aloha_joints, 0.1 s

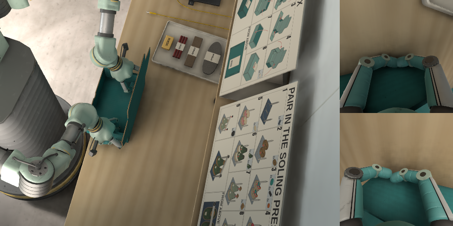R joints 86 10 -116 100 -148 79 108, 512 8 9, 40 4 -91, -83 44 -35, 17, tips 0 -18 132, -1 -4 129, -24 14 132. L joints 91 44 -128 118 -158 76 110, 489 267 5, 41 14 -90, 70 59 41, 4, tips 0 8 133, 3 -1 134, -17 -8 128. Torso joints 342. Base. Camera 804 -390 1593, -8 34 -94, 94 33 4
[1.597, 0.768, -2.227, 2.056, -2.751, 1.325, 1.913, 0.03, 0.000, 0.008, 0.133, 0.003, -0.001, 0.134, -0.017, -0.008, 0.128, 1.500, 0.168, -2.022, 1.752, -2.582, 1.373, 1.887, 0.12, 0.000, -0.018, 0.132, -0.001, -0.004, 0.129, -0.024, 0.014, 0.132, 0.342, 0.000, 0.000, 0.000]

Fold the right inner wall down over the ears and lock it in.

[1.573, 0.767, -2.232, 2.046, -2.781, 1.317, 1.931, 0.05, 0.000, -0.009, 0.120, -0.020, 0.012, 0.111, -0.003, -0.002, 0.120, 1.476, 0.156, -2.043, 1.737, -2.629, 1.368, 1.908, 0.08, 0.000, -0.011, 0.128, -0.006, -0.002, 0.125, -0.016, 0.010, 0.128, 0.342, 0.000, 0.000, 0.000]
